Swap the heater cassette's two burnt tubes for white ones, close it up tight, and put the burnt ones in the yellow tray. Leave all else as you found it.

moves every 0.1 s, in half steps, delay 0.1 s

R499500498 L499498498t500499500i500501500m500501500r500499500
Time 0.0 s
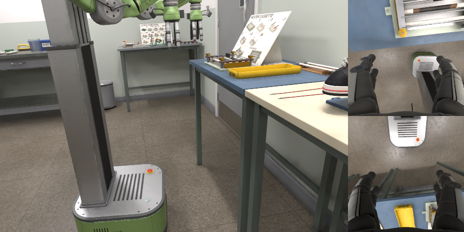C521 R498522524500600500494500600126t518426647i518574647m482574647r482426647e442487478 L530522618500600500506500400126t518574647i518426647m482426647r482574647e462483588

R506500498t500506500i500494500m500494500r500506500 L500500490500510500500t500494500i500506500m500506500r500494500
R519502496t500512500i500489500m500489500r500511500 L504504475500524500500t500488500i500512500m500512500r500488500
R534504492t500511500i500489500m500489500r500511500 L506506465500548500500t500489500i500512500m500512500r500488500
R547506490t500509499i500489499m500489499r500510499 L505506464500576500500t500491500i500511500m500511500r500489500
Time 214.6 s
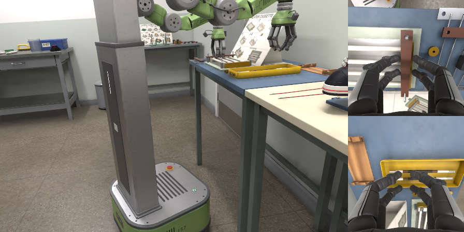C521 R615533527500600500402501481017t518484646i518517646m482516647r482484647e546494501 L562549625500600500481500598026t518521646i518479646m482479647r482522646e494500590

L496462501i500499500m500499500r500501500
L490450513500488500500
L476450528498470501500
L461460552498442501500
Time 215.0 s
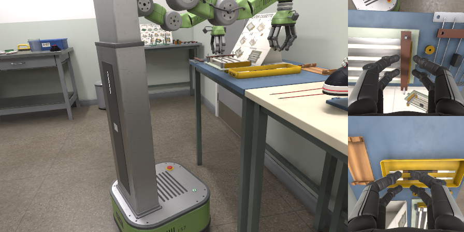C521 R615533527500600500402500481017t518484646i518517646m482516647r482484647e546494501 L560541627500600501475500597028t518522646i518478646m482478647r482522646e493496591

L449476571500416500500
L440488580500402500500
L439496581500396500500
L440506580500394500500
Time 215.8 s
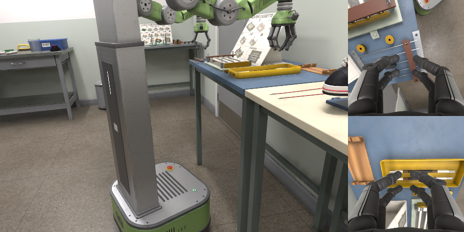C521 R615533527501600500402501481017t518484646i518517646m482516647r482484647e546495501 L538542657500600499400500496028t518522646i518478646m482478647r482523646e486492602

L492538509502478499500
L497522500
Re497482500 Le500506500
hold
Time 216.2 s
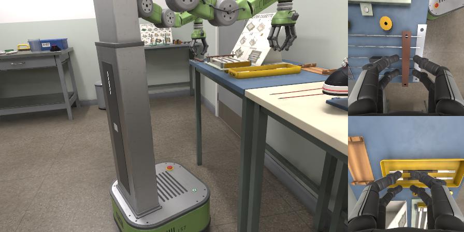C521 R615533527500600500402501481017t518484646i518517646m482516647r482484647e546493501 L537549660500600500402500481028t518522646i518478646m482478647r482523646e485494603

hold
L498502497
L499502498
L499518498501500502500
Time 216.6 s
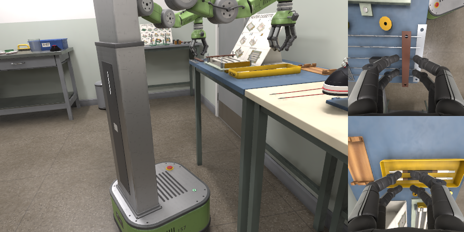C521 R615533527500600500402500481017t518484646i518517646m482516647r482484647e545492501 L536549660500600500402500481028t518522646i518478646m482478647r482523646e485495602

L500534500
L502538499
L499530498t500498500i500502500m500503500r500498500
L498520497t500496500i500504500m500505500r500495500
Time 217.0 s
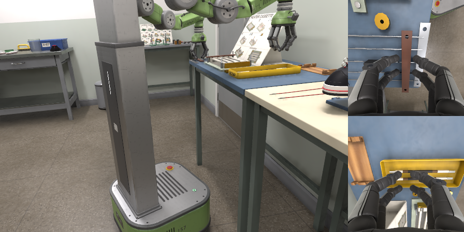C521 R615533527500600500402501481017t518484646i518517646m482516647r482484647e545492501 L537556660499600500402500481028t518522646i518478646m482478647r482523646e485497602

L497510500m500505500
L499502498t500496500i500504500m500505500r500495500
Lt500496500i500504500m500505500r500495500
Lt500498500m500501500r500499500
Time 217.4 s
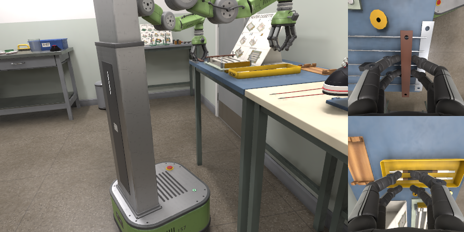C521 R615533527500600500402501481017t518484646i518517646m482516647r482484647e545492501 L537558660500600501402500481020t518518646i518482646m482482647r482518647e485497602

Lt500495498i500508497m500509497r500491497
Lt500489495i500517493m500518492r500482492
Lt500484493i500524489m500525488r500475488
Lr500476489
hold
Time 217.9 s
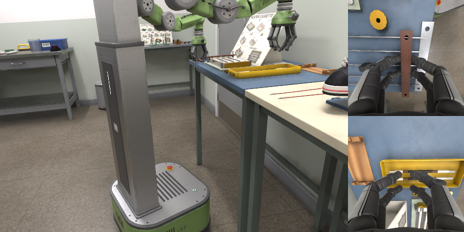C521 R615533527500600500402500481017t518484646i518517646m482516647r482484647e545492501 L537558660500600500402500481016t518516646i518484646m482484646r482516646e485497602

L499496498i500522490
L499482498
L499464498
L499444496500502500500
L504430489500508500500
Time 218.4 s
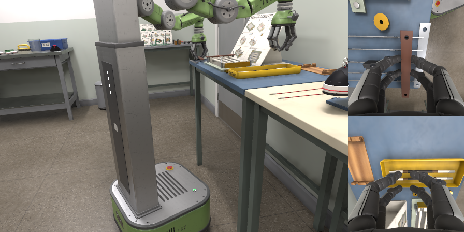C521 R615533527500600500402500481017t518484646i518517646m482516647r482484647e545492501 L537551660500600501402500482016t518516646i518484646m482484646r482516646e485495602

L512426469498520501500
L521430444498532501500
L530452420498542501500
L535474406498548501500
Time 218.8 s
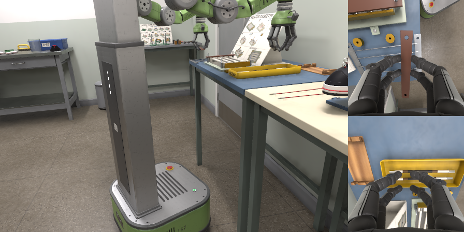C521 R615533527500600500402500481017t518484646i518517646m482516647r482484647e545492501 L541538649500600501400500503016t518516646i518484646m482484646r482516646e485491597

L537490400498550501500
L539496398498550501500
L539500398498550501500
L539502398497550500500
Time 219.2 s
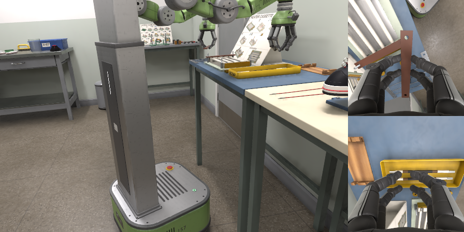C521 R615533527500600500402500481017t518484646i518517646m482516647r482484647e545492501 L550536628499600501408499539016t518516646i518484646m482484646r482516646e485492588

L537502397497550500500
L536500398499550498500e511510472
L536500398500550500500e515510474
L537500400498550501500e521504474
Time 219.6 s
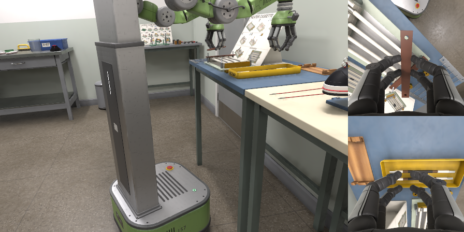C521 R615533527501600500402501481017t518484646i518517646m482516647r482484647e545493501 L558537606500600501428499570016t518516646i518484646m482484646r482516646e487493582

L538498401497550500500e525498476
L537500400497548500500e526500475
L537500400497548500500
L537500402499548498500
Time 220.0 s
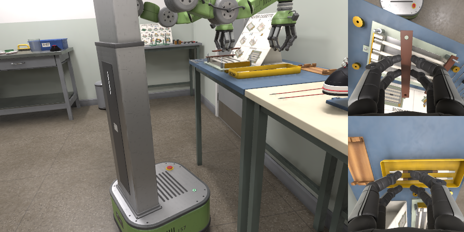C521 R615533527500600500402500481017t518484646i518517646m482516647r482484647e545493501 L566537584499600501459499591016t518516646i518484646m482484646r482516646e492493576

L532504413499540498500
L524510429499530498500
L515518454499518498500
L504522479
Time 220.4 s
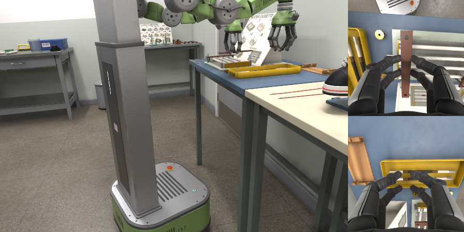C521 R615533526500600500402500481017t518484646i518517646m482516647r482484647e545493501 L572540569499600501481499598016t518516646i518484646m482484646r482516646e497494571

L499516496
hold
hold
hold
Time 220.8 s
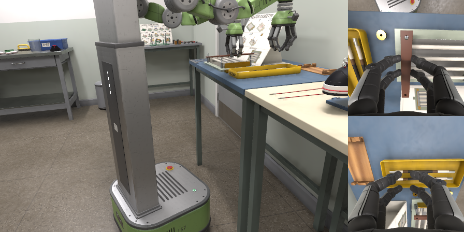C521 R615533526500600500402500481017t518484646i518517646m482516647r482484647e545493501 L573542568500600501481499598016t518516646i518484646m482484646r482516646e497495571

hold
hold
L497498502
hold
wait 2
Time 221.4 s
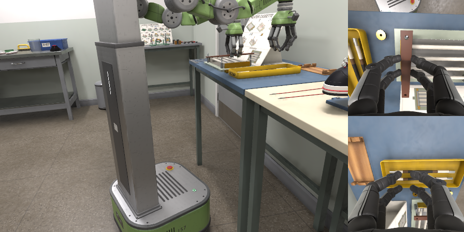C521 R615533526500600500402500481017t518484646i518517646m482516647r482484647e546493501 L573542568500600501481499598016t518516646i518484646m482484646r482516646e497495571

L496498501500502500500
L496500501
L496504501
L496508501
L496510501
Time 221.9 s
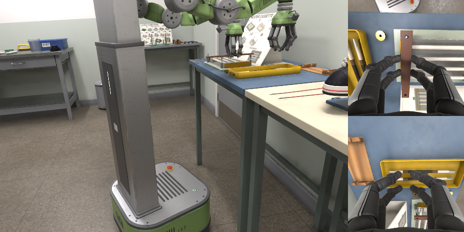C521 R615533526500600500402500481017t518484646i518517646m482516647r482484647e545493501 L572542568500600501482499598016t518516646i518484646m482484646r482516646e497495571

L497510500
L497510500
L497508500
L497508500
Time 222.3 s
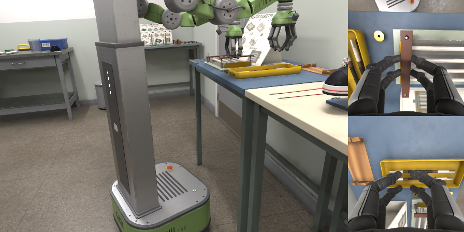C521 R615533526500600500402500481017t518484646i518517646m482516647r482484647e545493501 L572545568500600501482499598016t518516646i518484646m482484646r482516646e496496571

L498508501
L498510501
L497510500
L497510500
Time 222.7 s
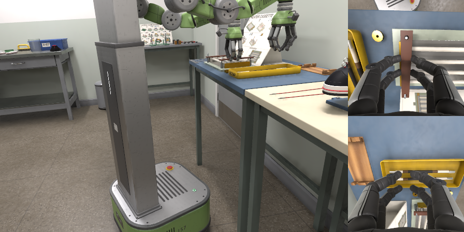C521 R615533526500600500402500481017t518484646i518517646m482516647r482484647e545493501 L572547568500600501482499598016t518516646i518484646m482484646r482516646e496497571

L497508500
L498506501t500492497i500512496m500512496r500488496
Lt500499500i500501500m500500501r500499500
L496502501t500501500i500499500m500499500r500501500
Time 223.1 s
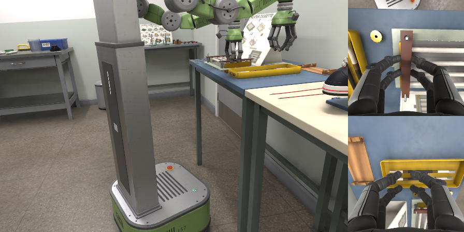C521 R615533526500600500402501481017t518484646i518517646m482516647r482484647e545493501 L572549568500600500482500598017t518517646i518484646m482484646r482517646e496498571

Lt500501500i500498500m500498500r500501500
Lt500501500i500498500m500498500r500501500
Lt500502499i500497500m500497500r500501499
Lr500501499
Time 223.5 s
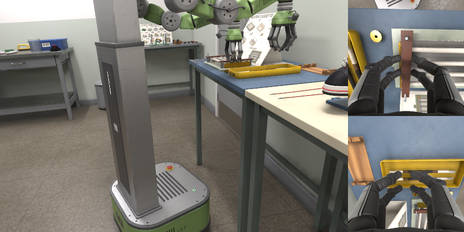C521 R615533526500600500402500481017t518484646i518517646m482516647r482484647e546493501 L572549568500600500482500598021t518519647i518482646m482483646r482519647e496498571

Li500499500m500497500
Lm500496501
Lr500501500
Lt500500501i500500501m500499501
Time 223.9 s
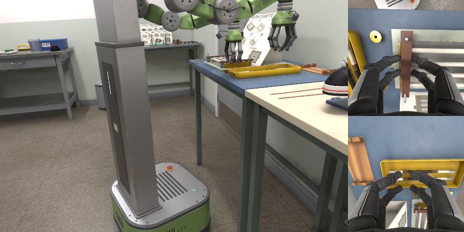C521 R615533526500600500402500481017t518484646i518517646m482516647r482484647e546493501 L572549568500600501482499598025t518520646i518480646m482479646r482520646e496498571

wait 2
L498480501i500501500m500501500
L498460504t500495499i500508498m500508498r500493499
L496444518t500489496i500516494m500516494r500485495
L490442540t500483493i500523490m500524490r500477491
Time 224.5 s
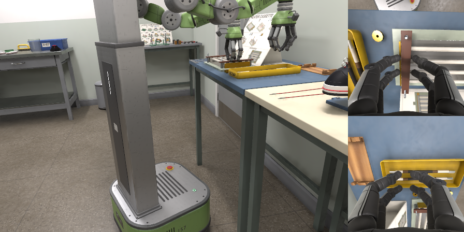C521 R615533526500600500402500481017t518484646i518517646m482516647r482484647e546493501 L572543569500600501482499598018t518518646i518484646m482483646r482518645e496495571

L485456569t500504501i500494502m500495502r500504502
L481474594r500512505
L479488608498500501500t500510504
L479496611
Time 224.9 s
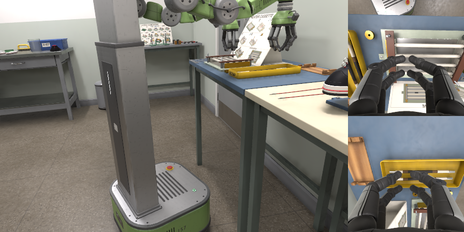C521 R615533526500600500402500481017t518484646i518517646m482516647r482484647e546493501 L569535585500600500482500598017t518518646i518485646m482484646r482516646e495492578

L480498610
L479498608
L479500608
L477500610
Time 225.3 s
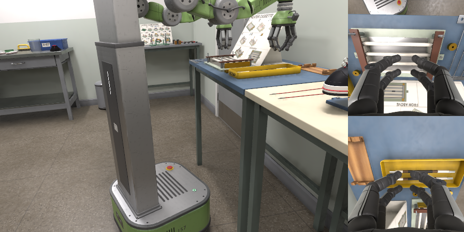C521 R615533527500600500402500481017t518484646i518517646m482516647r482484647e545493501 L565535609500600499482501598022t518520647i518481646m482481646r482519647e495492586

L477498610503498500500
L479498608
L480498610
L480500610
